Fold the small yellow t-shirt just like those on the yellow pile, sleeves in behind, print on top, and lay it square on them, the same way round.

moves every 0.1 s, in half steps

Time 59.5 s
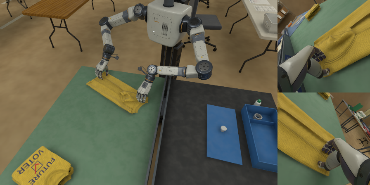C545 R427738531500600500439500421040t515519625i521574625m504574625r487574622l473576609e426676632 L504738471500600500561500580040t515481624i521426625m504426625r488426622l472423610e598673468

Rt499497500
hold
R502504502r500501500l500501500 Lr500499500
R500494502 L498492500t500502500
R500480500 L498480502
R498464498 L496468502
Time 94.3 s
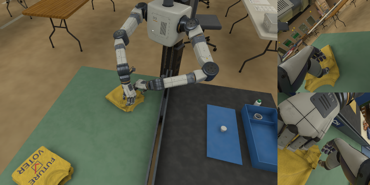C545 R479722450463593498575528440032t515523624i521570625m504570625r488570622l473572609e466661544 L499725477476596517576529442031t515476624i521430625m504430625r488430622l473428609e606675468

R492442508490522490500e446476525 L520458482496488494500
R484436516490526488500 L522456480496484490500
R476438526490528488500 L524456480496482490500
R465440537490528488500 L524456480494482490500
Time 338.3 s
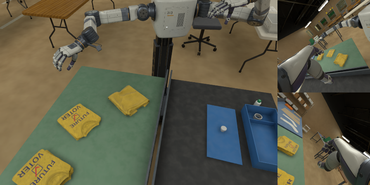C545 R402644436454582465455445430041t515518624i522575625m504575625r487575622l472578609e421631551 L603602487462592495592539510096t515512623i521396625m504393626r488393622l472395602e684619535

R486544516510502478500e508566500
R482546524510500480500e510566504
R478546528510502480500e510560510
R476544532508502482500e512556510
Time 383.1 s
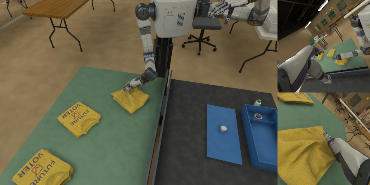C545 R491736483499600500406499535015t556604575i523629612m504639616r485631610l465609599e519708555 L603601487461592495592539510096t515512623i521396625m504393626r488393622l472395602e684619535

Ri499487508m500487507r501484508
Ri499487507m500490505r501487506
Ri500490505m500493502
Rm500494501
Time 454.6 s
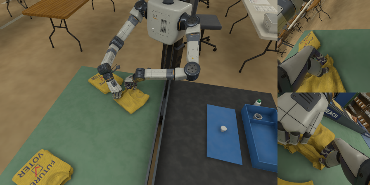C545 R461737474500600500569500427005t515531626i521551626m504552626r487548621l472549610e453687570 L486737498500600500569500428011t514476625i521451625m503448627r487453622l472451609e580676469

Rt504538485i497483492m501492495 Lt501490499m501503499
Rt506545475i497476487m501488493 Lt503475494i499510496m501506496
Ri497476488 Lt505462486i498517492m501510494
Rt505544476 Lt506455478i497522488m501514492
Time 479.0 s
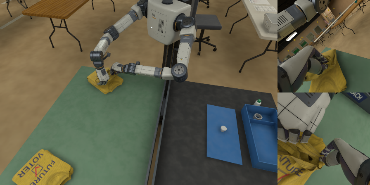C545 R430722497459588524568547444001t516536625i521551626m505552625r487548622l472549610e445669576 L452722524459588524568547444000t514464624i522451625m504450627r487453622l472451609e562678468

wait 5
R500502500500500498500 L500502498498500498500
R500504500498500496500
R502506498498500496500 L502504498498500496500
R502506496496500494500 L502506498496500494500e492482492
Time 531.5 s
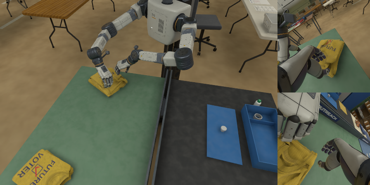C545 R441713483485599498577511438037t515521624i521573625m504573625r487573622l473576609e441662576 L467712515494598517599508492038t515480624i521427625m504427625r488426622l472424609e561645458

R484498514502502492500 L488500510490532500500
R482498514500500492500 L488500510490530500500
R484498514500500492500 L488498510490528500500
R484498514502500492500 L488498508492528500500
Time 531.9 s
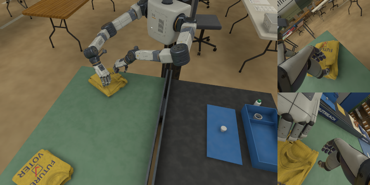C545 R438712486491600499578507437037t515521624i521573625m504573625r487573622l473576609e440663578 L465712517497599512595506470038t515480624i521427625m504427625r488426622l472424609e555639460

R486498514502500494500 L490500508492526498500
R486498512500500494500 L490500508492524500500
R486500512500500494500 L492500508492522500500e476486510
R486500512 L492500508494520500500e480486508
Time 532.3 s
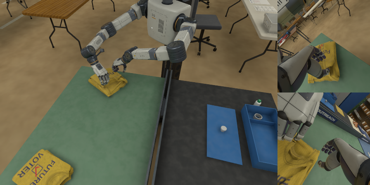C545 R436712489495600499578504437037t515521624i521573625m504573625r487573622l473576609e439663579 L464712518499600507590504456038t515480624i521427625m504427625r488426622l472424609e550636462

R488500510502500496500 L492500506494518500500e482494508
R490498510500500496500e494494504 L492500506496516500500
R492500508500500496500 L494500506496514500500
R490498508 L494498504496512500500
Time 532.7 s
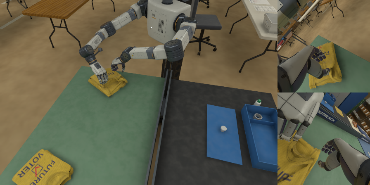C545 R434712491498600499578502437037t515521624i521573625m504573625r487573622l473576609e438662580 L462712519499600503583502445038t515480624i521427625m504427625r488426622l472424609e547635463

R492502508502500496500 L496502506496512498500
R492500506 L494500504496512500500
R494500506500500498500 L494500504496510500500
R494500506 L496500502498508500500
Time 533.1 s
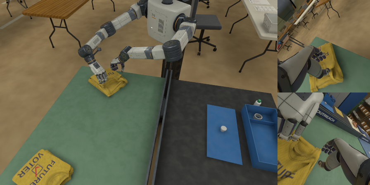C545 R432712492499600500578501437037t515521624i521573625m504573625r487573622l473576609e438662581 L461712520500600500579500438038t515480624i521427625m504427625r488426622l472424609e545636464

R496500504500500498500 L498500502498506500500
hold
L500500500500500500500
hold
hold
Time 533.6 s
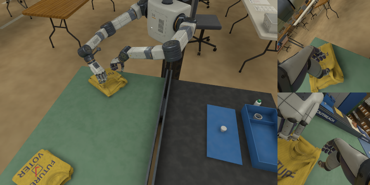C545 R432712493500600500578500437037t515521624i521573625m504573625r487573622l473576609e438663581 L461712520500600500578500437038t515480624i521427625m504427625r488426622l472424609e544636464

L502500502500504500500
L504500502500508500500
L504500502500510500500
L504500502500512500500
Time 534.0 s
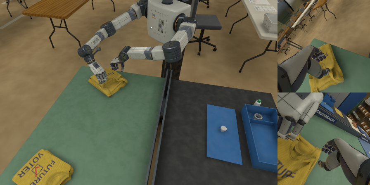C545 R432712493500600500578500437037t515521624i521573625m504573625r487573622l473576609e438663581 L461712521500600500574500433038t515480624i521427625m504427625r488426622l472424609e544637464

L506502502500514500500
L506502502500516500500
L506502504500518500500
L508504506500522500500
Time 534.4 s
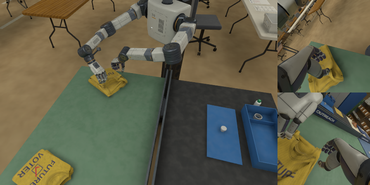C545 R432712493500600500578500437037t515521624i521573625m504573625r487573622l473576609e438663581 L463713521500600500565500424038t515480624i521427625m504427625r488426622l472424609e545640464

L508504506500526500500
L510506504500528500500
L508506504500530500500
L508508504500532500500e492520506
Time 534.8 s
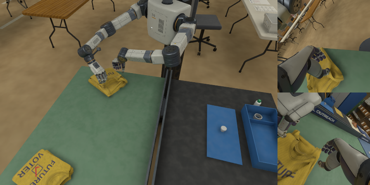C545 R432712493500600500578500437037t515521624i521573625m504573625r487573622l473576609e438663581 L464714522500600500549500413038t515480624i521427625m504427625r488426622l472424609e544645464

L508510506500534500500e488518508
L508514506500536500500e484516510
L506516506500536498500
L506516502500536498500
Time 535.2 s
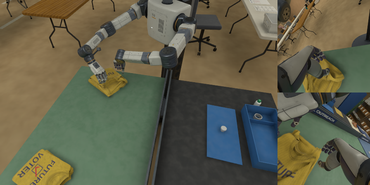C545 R432712493500600500578500437037t515521624i521573625m504573625r487573622l473576609e438663581 L466716523500600500525500403038t515480624i521427625m504427625r488426622l472424609e541649466

R500500500 L504516502500536500500
L504516502500534500500
L502518502500530500500
L500520500500528500500
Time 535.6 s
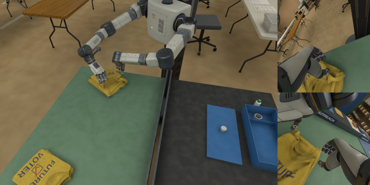C545 R432712493500600500578500437037t515521624i521573625m504573625r487573622l473576609e438663581 L467720524500600500502500400038t515480624i521427625m504427625r488426622l472424609e537653469

L500522500500518500500
L500526500
L500528500e494510506
L500530500e498508504
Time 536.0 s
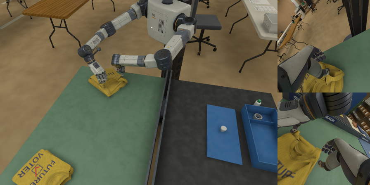C545 R432712493500600500578500437037t515521624i521573625m504573625r487573622l473576609e438662581 L467725524500600500496500400038t515480624i521427625m504427625r488426622l472424609e535656471

L500530500
L502528500
L500522500
L500520500
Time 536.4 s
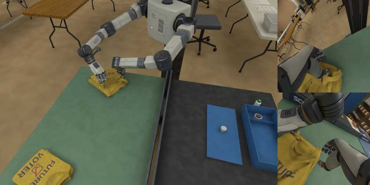C545 R432712493500600500578500437037t515521624i521573625m504573625r487573622l473576609e438663581 L467731524500600500496500400038t515480624i521427625m504427625r488426622l472424609e535659472

L500512500
hold
Lt500499500r500504500l500504500
Lt500495500i500502500m500501500r500505500l500505500
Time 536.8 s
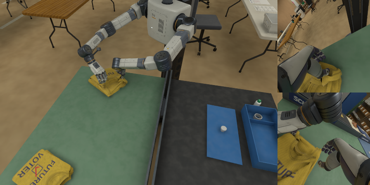C545 R432712493500600500578500437037t515521624i521573625m504573625r487573622l473576609e438663581 L467732524500600500497500400037t515479624i521427625m504427625r488428622l472426609e535660473

Lt500490499i500504500m500502500
hold
Lt500495499i500503500m500502500r500502500l500502500
Lt500508501i500497500m500499500r500495500l500495500
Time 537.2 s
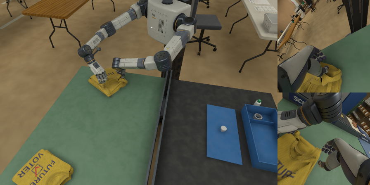C545 R432712493500600500578500437037t515521624i521573625m504573625r487573622l473576609e438663581 L467732524500600500497500400025t515471623i521431625m504429625r488432622l472430609e535659473

Ll500495500
L500500498t500514501i500490500m500491500r500489500l501491500
R500502500 L498502496t500522500i500480500m500480500r500482500l500481498
R500506500 L496502494t500527500i500471500m500472501r500476501l499474494
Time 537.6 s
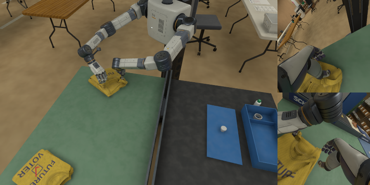C545 R432712493500600500578500437037t515521624i521573625m504573625r487573622l473576609e438663581 L466732523500600500497500400061t515490625i521415626m504415625r488415622l472413609e535660473

R498510502 L496500492500502500500t500525499i500477500m500475500r500475500l499477493
R498512502 L496500492t500517498m500484500r500483499
R498512502 L498500492i500495498r500491498
R498514502 L498502492
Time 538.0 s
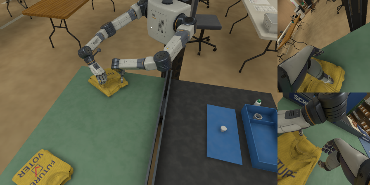C545 R432715493500600500578500437037t515521624i521573625m504573625r487573622l473576609e439664581 L466732522500600500496500400096t515511623i521397625m504394626r488394622l472395602e534660473

R498518502 L498502492
R496518502 L498502492500502500500
R496518502 L496500492
R498516502 L496500492
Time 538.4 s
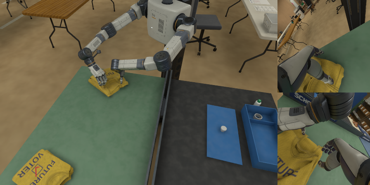C545 R431719494500600500578500437037t515521624i521573625m504573625r487573622l473576609e439665581 L465732520500600500495500400096t515512623i521398625m504394626r488393621l472395602e534660473

R500514502 L496500494
R498510500 L498500492
R498506500 L498500492500502500500
R498504500 L498502492
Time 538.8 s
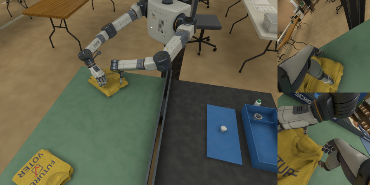C545 R431720494500600500578500437037t515521624i521573625m504573625r487573622l473576609e440666580 L465732518500600500494500400096t515512623i521398625m504394626r488393621l472395602e534660473

L496502492
R500502500 L496500492
L496500492
L498500492
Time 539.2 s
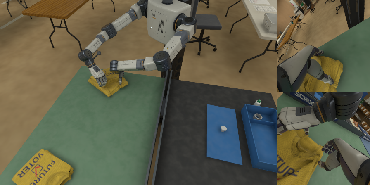C545 R430721494500600500578500437037t515521624i521573625m504573625r487573622l473576609e440666580 L464732517500600500494500400096t515512623i521398625m504394626r488393621l472395602e534660474

L498502492500502500500
L498502492
L496500494
L496500494
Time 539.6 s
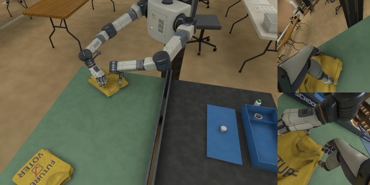C545 R431721494500600500578500437037t515521624i521573625m504573625r487573622l473576609e440666580 L463732515500600500493500400096t515512623i521398625m504394626r488393621l472395602e533661474

L498500496
hold
hold
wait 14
Rt500502500i500499500m500499500r500499500l500499500 L500494500t500485502i500507500m500510500r500511500l501507504
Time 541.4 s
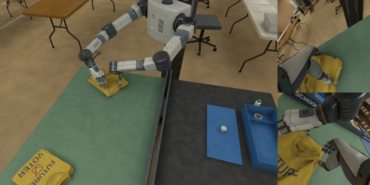C545 R431721494500600500578500437037t515521624i521573625m504573625r487573622l473576609e440666580 L463732515500600500493500400096t515512623i521398625m504394626r488393621l472395602e533661474

R500500500502500502500t500506499i500497499m500498499 L500488502500498500500t500483502i500509500m500512500r500513500l501509505e500486496
R502500500t500502500i500499500m500499500 L500484504t500485501i500510500m500511500r500513500l501509504
R502500498502500504500t500499500 L500484504500496500500t500490500i501509500m500511500r500513500l500510504
Rt500497501 L500482504t500489500i501510500m500512500r500513500l500508503
